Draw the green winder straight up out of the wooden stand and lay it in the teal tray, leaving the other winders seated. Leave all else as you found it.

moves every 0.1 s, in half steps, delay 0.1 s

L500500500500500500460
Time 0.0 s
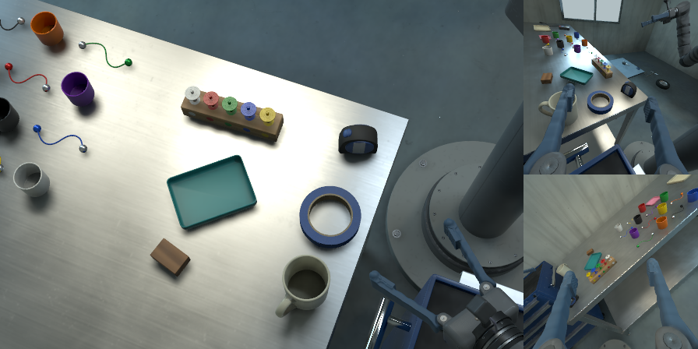C568 R486741484442535426437537568124e572784513 L539757318446532578583502556124e654760265

L493500507500500500460
L484502519500500500460
L466506541500500500460
L448510563500500500460
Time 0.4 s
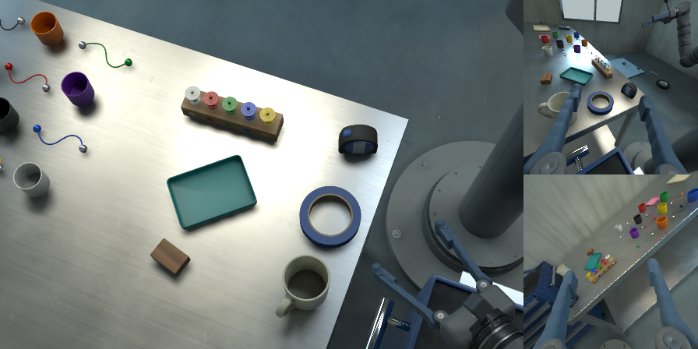C568 R486741484442535426437537568124e572784513 L537757320446532578583502556090e653761265

L430514586498496498464
L419516599495492493500
L414516607489486487500
L412516608486480483500
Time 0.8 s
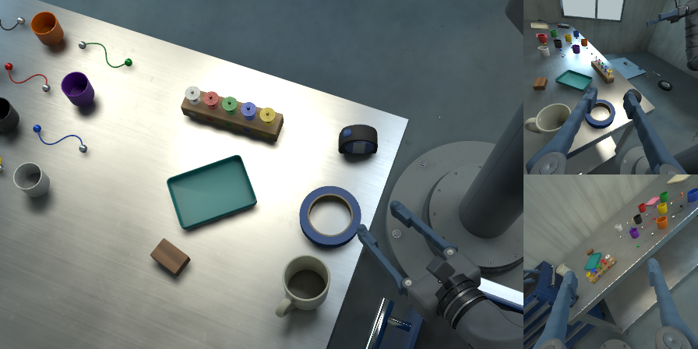C568 R486741484442535426437537568124e572784513 L526759333446534577582501557049e641764268

L410518608484476480500e375492531
L410518608484474478500e368488540
L410520608482474478500e361484549
L410522606482474478500
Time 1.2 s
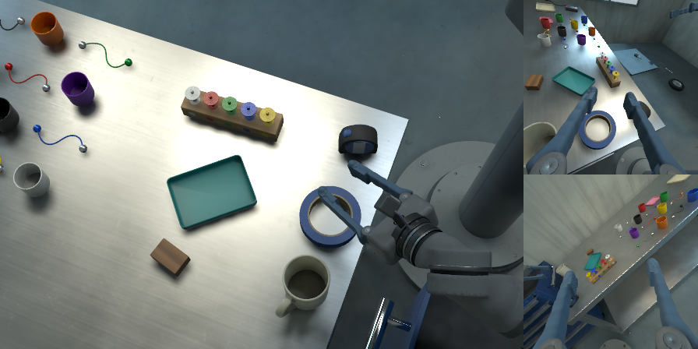C568 R486741484442535426437537568124e572784513 L512762351442547567575497567049e621764272

L412524606482474478500
L412526606482474478500
L412526606482474478500
L412530604482474478500
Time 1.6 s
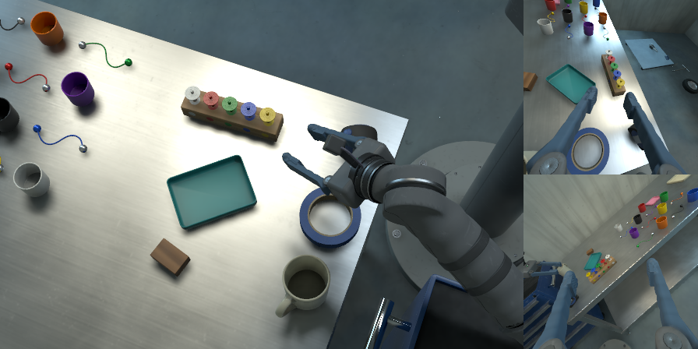C568 R486741484442535426437537568124e572784513 L497766368441560554565495576049e599760282

L412534602482474478500
L412538600482472478500
L417542593480474478500e396428623
L424546583480474476500e407412620
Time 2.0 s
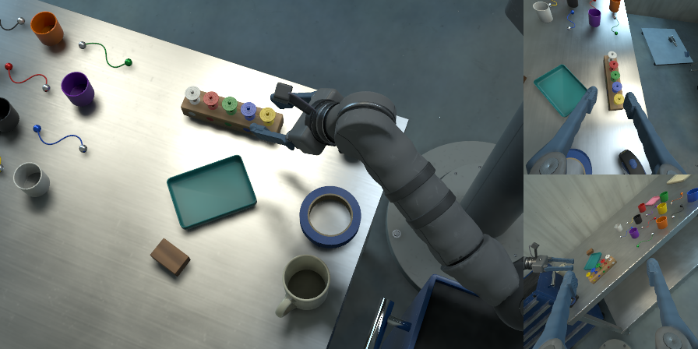C568 R486741484442535426437537568124e572784513 L483772385443572540553495585049e578752299

L431550568482474478500e423408613
L441550551482474478500e438416611
L455546532484476480500e455434598
L470536517486478483500
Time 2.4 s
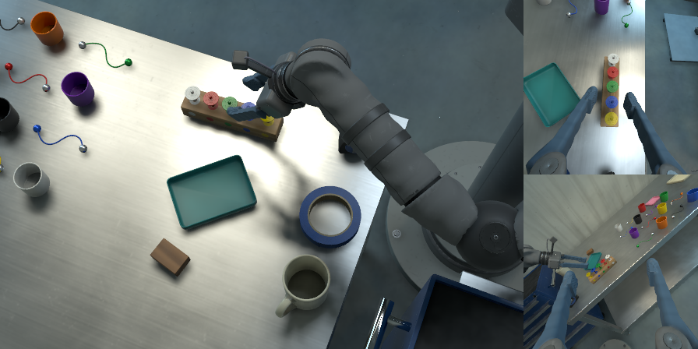C568 R486741484442535426437537568124e572784513 L472780396449582525541498591049e565738318

L483524506
L492512501495492493500
hold
hold
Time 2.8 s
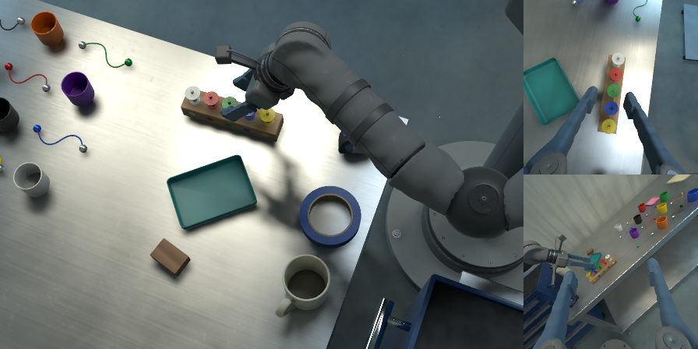C568 R486741484442535426437537568124e572784513 L469784397453586517533500594049e561733328

hold
L498502502
L493514509
L484530519e495506528
L476546520e494506540
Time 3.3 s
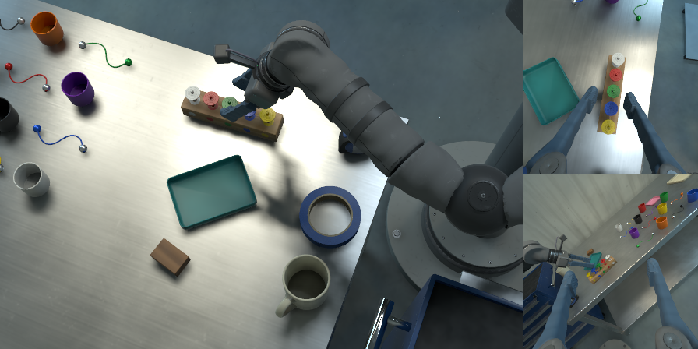C568 R486741484442535426437537568124e572784513 L469784398453587516533500594049e560733330

L470556519
L473552514
L477542510
L486524505
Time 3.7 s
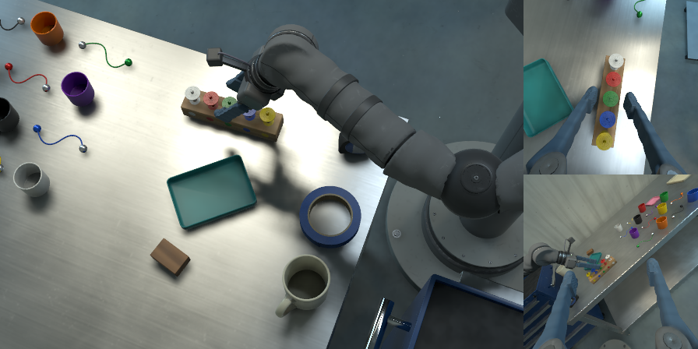C568 R486741484442535426437537568124e572784513 L465792401453587516533500594049e560734337

hold
hold
L500502500500500502471
hold
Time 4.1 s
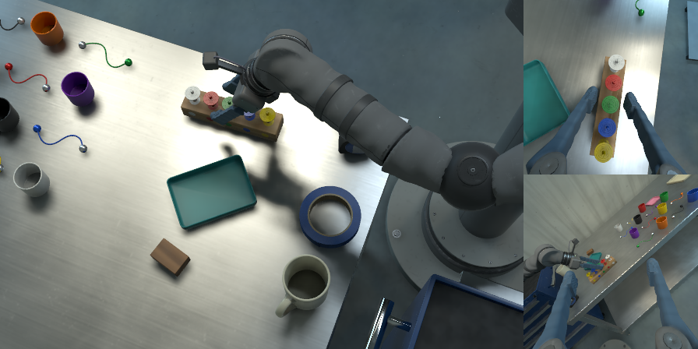C568 R486741484442535426437537568124e572784513 L463795401453587516533500594049e560736339

hold
L498500500
hold
hold
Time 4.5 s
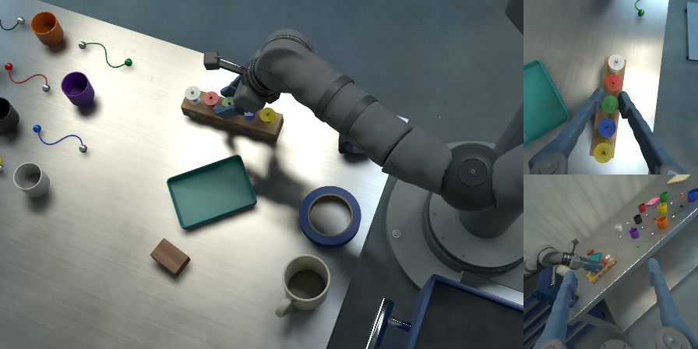C568 R486741484442535426437537568124e572784513 L463795401452586516533501594024e560736339

L500500500500500500493
L500500500500500500504
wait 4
L500488500
L500474500
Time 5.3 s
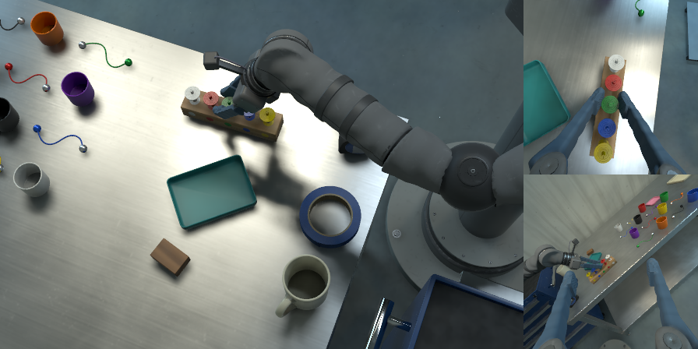C568 R486741484442535426437537568124e572784513 L463795401452586516533501594024e560736339

L500454500
L500440500
L500426500
L498416496
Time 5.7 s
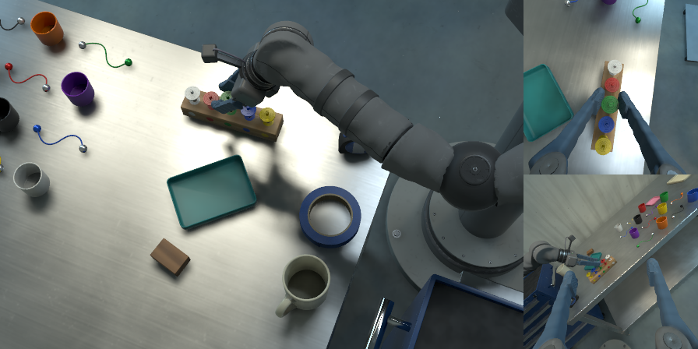C568 R486741484442535426437537568124e572784513 L463790401452586516533501594024e559733338

L490416481
L480422460502500502500
L464446436503500506500
L455474418503500508500
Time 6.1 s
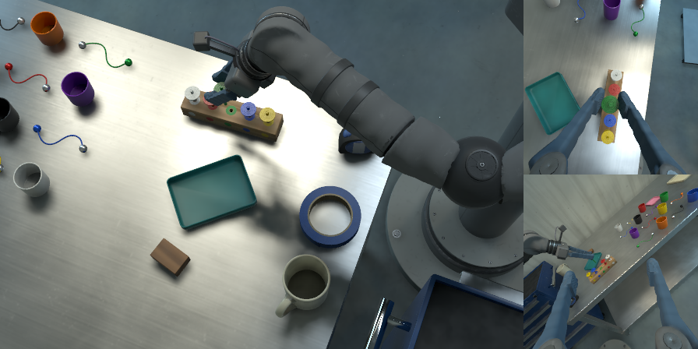C568 R486741484442535426437537568124e572784513 L461775398452586517533500594024e558725337

L450506407503500510500
L449524405505500511500
L448540407505500511500
L450550411505500511500
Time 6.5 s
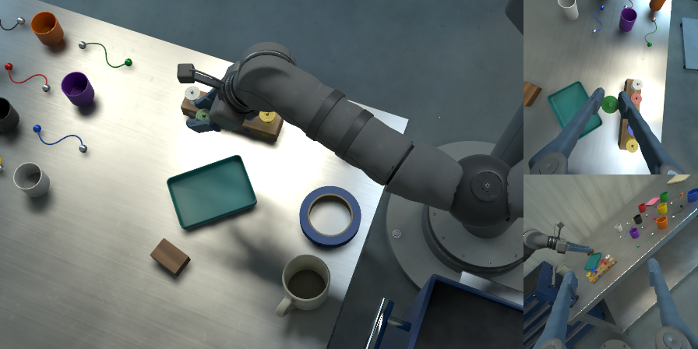C568 R486741484442535426437537568124e572784513 L453775383448583519533500594024e559725330

L455558418503498510500
L461560426503498512500
L471554443
L480544460501500508500
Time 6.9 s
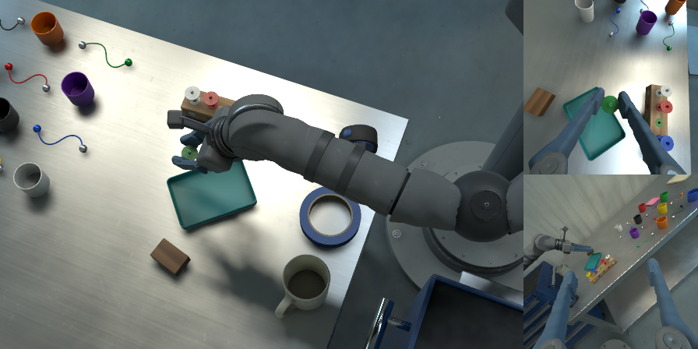C568 R486741484442535426437537568124e572784513 L446784370443580520533500594024e561732327

L488526477501500506500
hold
hold
hold
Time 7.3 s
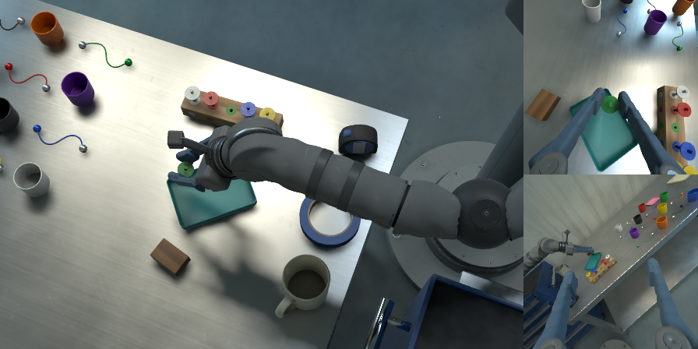C568 R486741484442535426437537568124e572784513 L444789366441578521533500594024e562736326

hold
L500514500505500513500
L502526500510500527500e533568449
L508536497513500535500
L516536495513500535500
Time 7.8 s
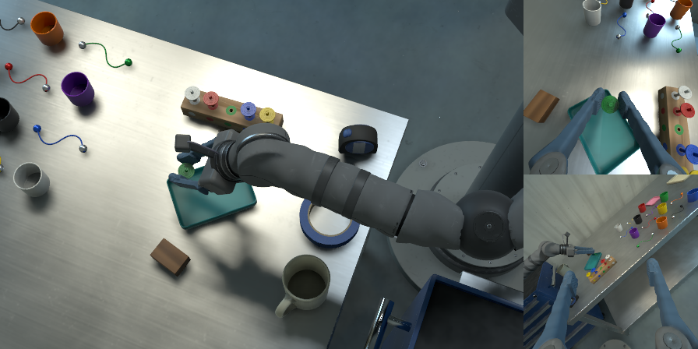C568 R486741484442535426437537568124e572784513 L444791366435572522533500594024e564740322

L527532492510500525500
L537530489
L541532488
L541536488
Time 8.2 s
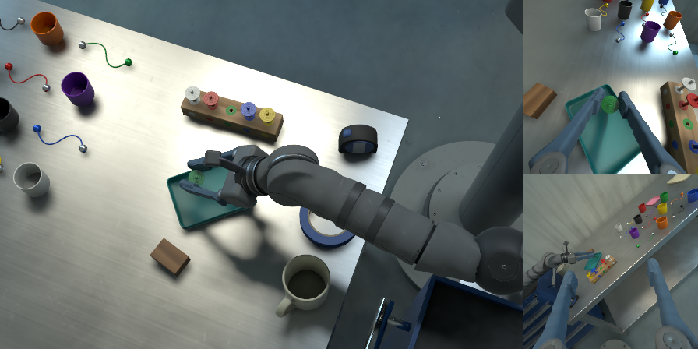C568 R486741484442535426437537568124e572784513 L448796365425562525532500595024e571753313

L537542489
L531544491
L521536492
L514528495
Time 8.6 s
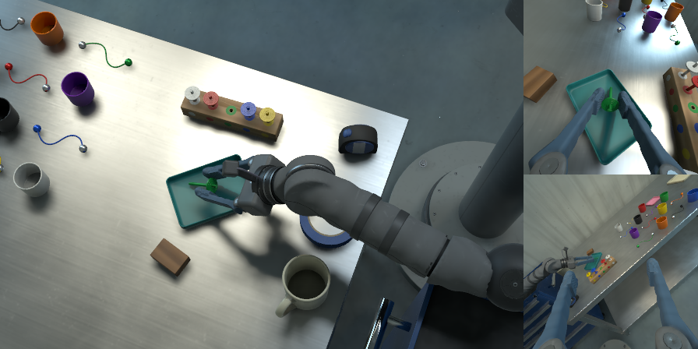C568 R486741484442535426437538568124e572784513 L454802363425562526533500595023e576758308

L506516497
hold
hold
hold
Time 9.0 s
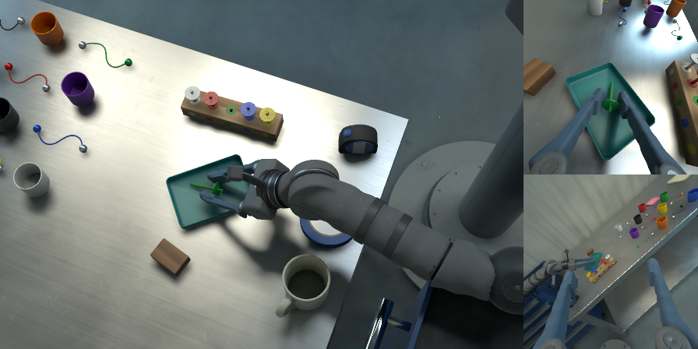C568 R486741484442535426437537568124e572784513 L455805363426562526533500594023e578760307

hold
L500500500500500500520
hold
hold
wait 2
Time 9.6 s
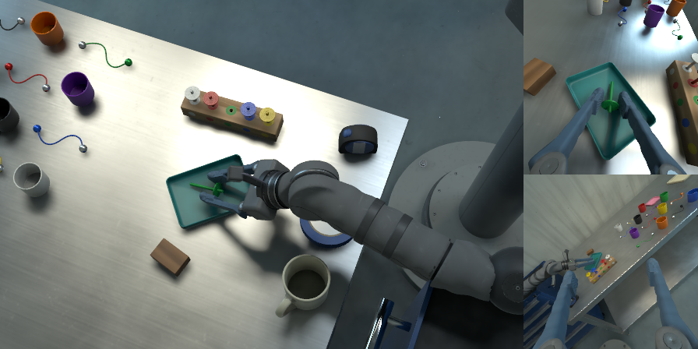C568 R486741484442535426437537568124e572784513 L456805362426562526533500594034e578760307

hold
L500494500
L500482500
L504460498498500496500
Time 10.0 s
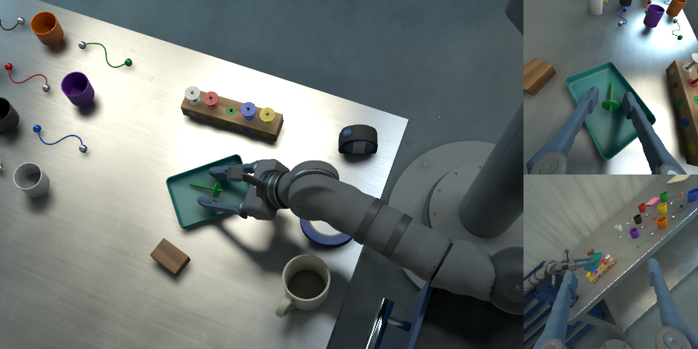C568 R486741484442535426437537568124e572784513 L456805363426562526533500594043e578760307

L513438495495500486500
L523420492490500473500
L533412489486500461500
L546412484484500454500
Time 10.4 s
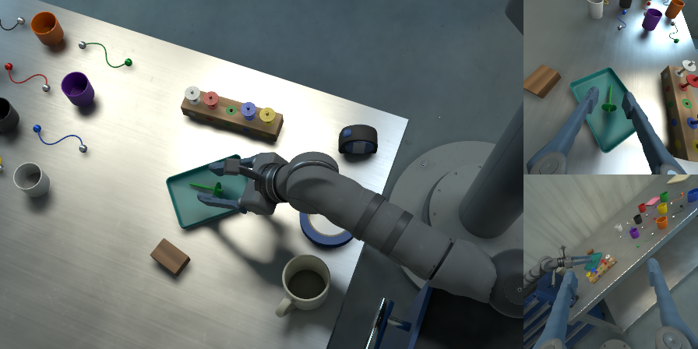C568 R486741484442535426437537568124e572784513 L457797362429566524533500595043e576753304

L556412483483500450500
L560424481484502452500
L554436483486502459500
L541458488491502469500
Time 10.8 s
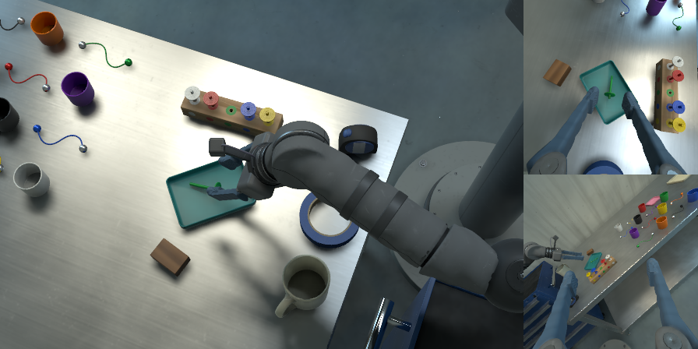C568 R486741484442535426437537568124e572784513 L465783359447583518532500595043e570733304

L525476494494500479500
L512490497
hold
hold
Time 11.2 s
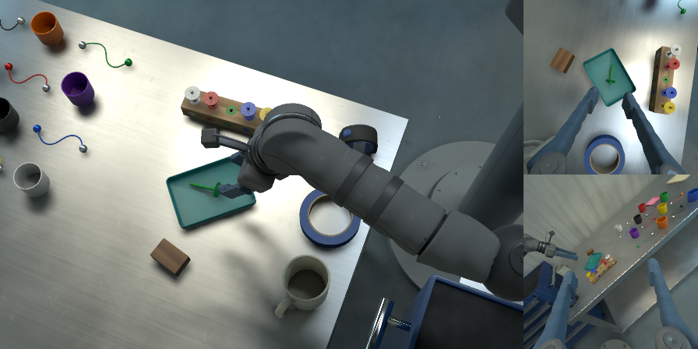C568 R486741484442535426437537568124e572784513 L470777358459590514533500594043e568725305

hold
hold
hold
hold
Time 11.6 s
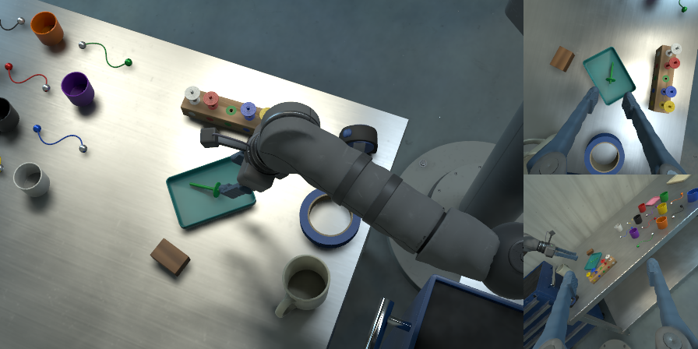C568 R486741484442535426437537568124e572784513 L470777358460591514533500594043e567724306

hold
hold
hold
hold
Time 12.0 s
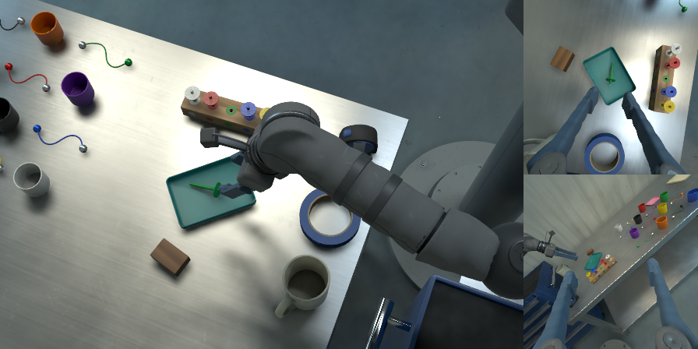C568 R486741484442535426437537568124e572784513 L470777358460591514533500594043e567724306

done
